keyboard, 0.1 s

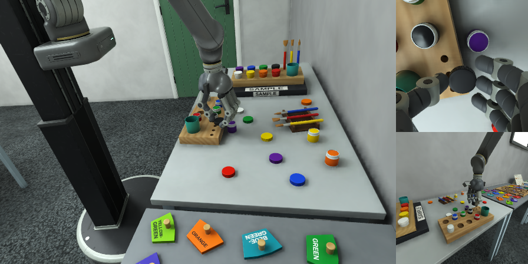R 12 443 787, 1 100 -1, 86 -1 -50, 36, tips 0 -30 176, 30 26 178, 0 29 178, -30 26 178. Base. Camera 530, -8 53 84, 99 14 0

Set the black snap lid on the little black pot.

> a4 r2 w19 x15
